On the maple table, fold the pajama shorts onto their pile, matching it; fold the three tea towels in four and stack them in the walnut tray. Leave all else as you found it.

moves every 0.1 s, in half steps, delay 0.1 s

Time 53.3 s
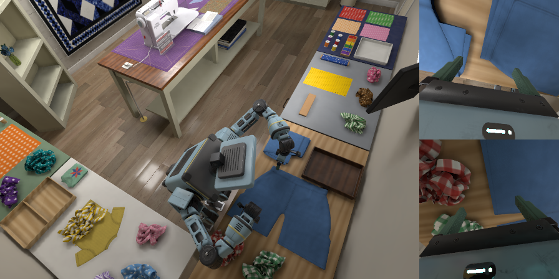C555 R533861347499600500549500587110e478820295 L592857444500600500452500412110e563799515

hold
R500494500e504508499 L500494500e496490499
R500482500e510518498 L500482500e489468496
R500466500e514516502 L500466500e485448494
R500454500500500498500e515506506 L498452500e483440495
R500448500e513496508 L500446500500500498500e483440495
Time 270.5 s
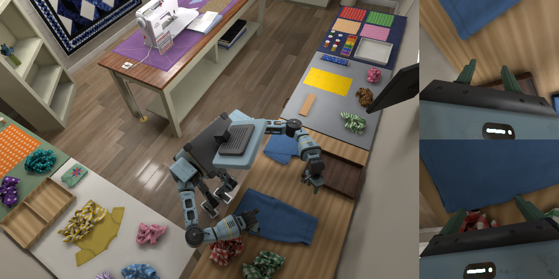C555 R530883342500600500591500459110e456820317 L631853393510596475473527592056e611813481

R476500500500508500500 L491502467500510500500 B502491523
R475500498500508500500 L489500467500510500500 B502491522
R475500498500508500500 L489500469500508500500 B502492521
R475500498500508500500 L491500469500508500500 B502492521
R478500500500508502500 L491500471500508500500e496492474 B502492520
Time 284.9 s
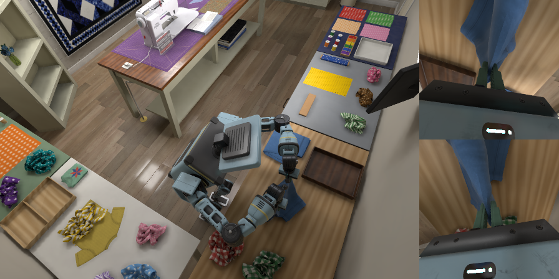C555 R574848363517598491586480453009e506803317 L599848408517598491414520548008e593807489

R509490509 L509492509
L503496504500500498500
L500498502
hold
L500500500
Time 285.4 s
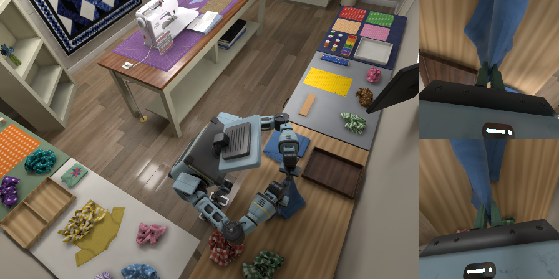C555 R575847364518598491586479453009e507802318 L600847409518598490414521547008e593807490

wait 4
R500498500
R504496499498500498500 L504496497
R509490494 L509490494498500498500
R517484489497502496500 L517484489497500496500
R522478486497502494500 L524478484497500494500
R529472481497500492500 L531472479497500492500
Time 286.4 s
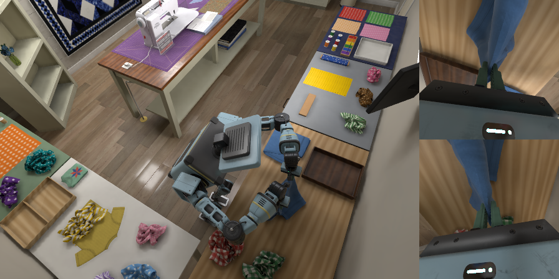C555 R577845362519597489585478453009e507801319 L602845408519598489415522547008e593807489

R535466478496500490500 L539466478496500490500
R543462475494500491500 L543460475494502489500
R546458472494500491500 L546458472494502489500e495476479
R548454470494502489500 L550456470494500489500e494474473
R548454470494502487500 L552454467494500489500e492472473
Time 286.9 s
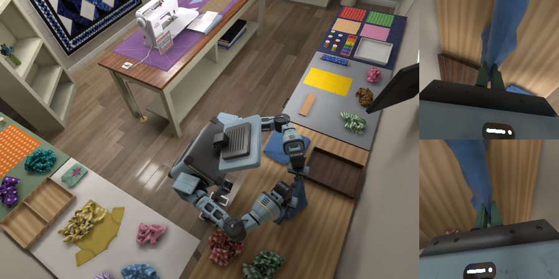C555 R588834355527595485583469453009e509796322 L613835400528595485417531547008e592801482

R550454468494502487500 L551454466494502487500e491478471
R550452468494500489500 L552452467494502487500
R548454470494500489500 L550454470494500489500
R546456472494502489500 L548454470494500489500
R543460475494502489500 L544460473494500489500
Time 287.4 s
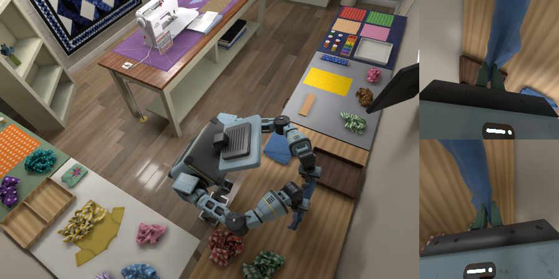C555 R601822347537591480579458454009e513792328 L627822392536591480421542546008e589795473

R539464476494500491500 L539464476494500489500
R533468479497500492500 L533468479494500491500
R526472484497500492500 L528474483497500492500
R518482489 L520482489
R511488494497500496500 L511488492499502496500
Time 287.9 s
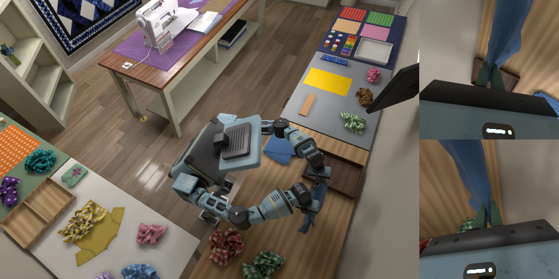C555 R610814342542588477575452456009e516789333 L636815386543587477425549544008e587793467

R506494497 L506494497
L502498500498500498500
L500498500
hold
hold
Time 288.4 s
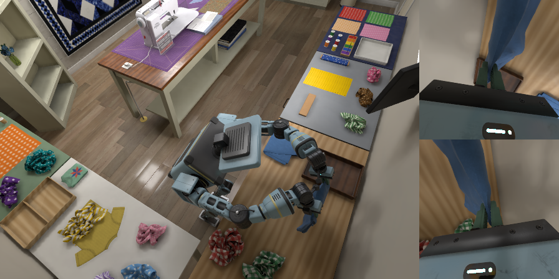C555 R612813341544587476575450456009e516789334 L638813385544586475426550544008e586792466

hold
hold
L498498498
hold
hold
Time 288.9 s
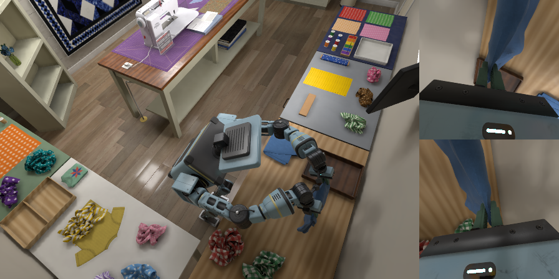C555 R611813341544587476575450456009e516789334 L637813385544586475426550544008e586792466

hold
hold
B500502500
L500500500 B499504500
L502500502500500500500 B498507500
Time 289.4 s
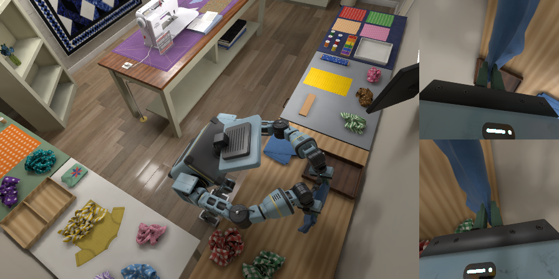C555 R611813341544587476575450456009e516789334 L637813385544586476426550544008e586792466

B497510500
B496513500
B495515500
B494518499
B494520499
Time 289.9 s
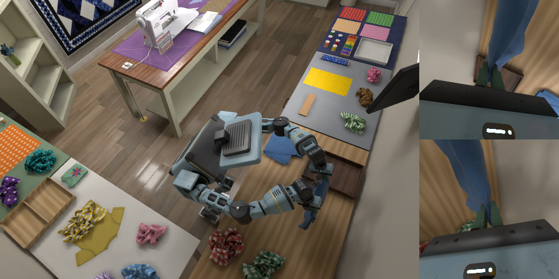C555 R613813348544587476575450456009e518789342 L639813392544587476425550544008e587792473

B493523499
B493525500
B492527500
B491529500
B490531499
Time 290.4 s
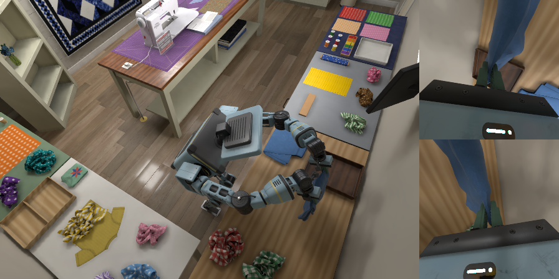C555 R615813361544587476575450456009e520789356 L642813405544587476426550544008e590792487

B490533499
B490535499
B490536499
B489537499
B488538500
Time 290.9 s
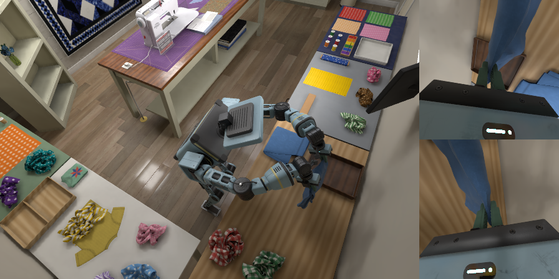C555 R618813378544587476574450456009e523789372 L645813422544587475426550545008e594792502

B488538500
B488539499
B488540499
B488540499
B488540499
